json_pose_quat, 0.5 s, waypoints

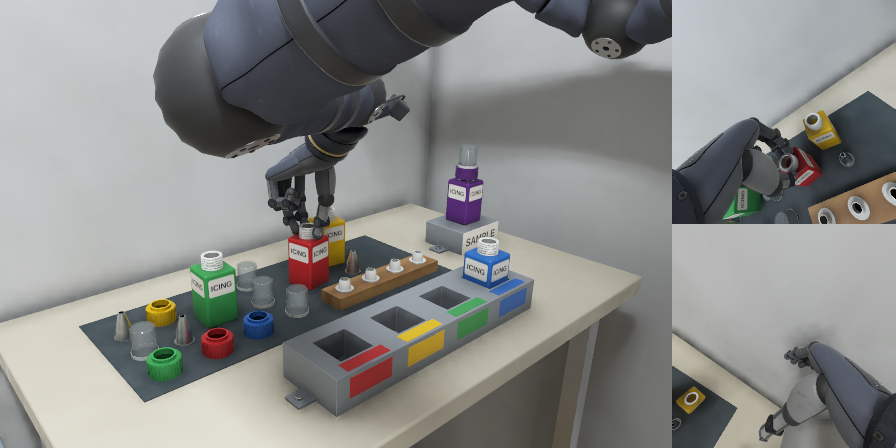R 681 -190 314, 0 0 -100, 100 0 0, 96, tips 15 -12 123, 21 106 124, 4 106 125, -13 107 122, -28 104 102. L 602 -10 89, 0 0 -100, -100 0 0, 22, tips 15 -26 124, 24 -63 126, 7 -64 126, -10 -40 66, -21 -40 59. Camera 21 504 374, 67 -66 -34, -70 -72 0
{"right": {"position": [0.681, -0.190, 0.314], "rotation": [0.000, -0.707, -0.707, 0.000], "gripper": 0.096, "thumb": [0.015, -0.012, 0.123], "index": [0.021, 0.106, 0.124], "middle": [0.004, 0.106, 0.125], "ring": [-0.013, 0.107, 0.122], "little": [-0.028, 0.104, 0.102]}, "left": {"position": [0.602, -0.010, 0.089], "rotation": [0.000, -0.706, 0.708, 0.001], "gripper": 0.022, "thumb": [0.015, -0.026, 0.124], "index": [0.024, -0.063, 0.126], "middle": [0.007, -0.064, 0.126], "ring": [-0.010, -0.040, 0.066], "little": [-0.021, -0.040, 0.059]}}

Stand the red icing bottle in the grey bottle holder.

{"right": {"position": [0.680, -0.190, 0.313]}, "left": {"position": [0.599, -0.010, 0.097], "rotation": [0.001, -0.706, 0.708, 0.002], "gripper": 0.004, "thumb": [0.017, -0.045, 0.119], "index": [0.023, -0.052, 0.122], "middle": [0.006, -0.055, 0.122], "ring": [-0.010, -0.040, 0.063], "little": [-0.021, -0.040, 0.056]}}
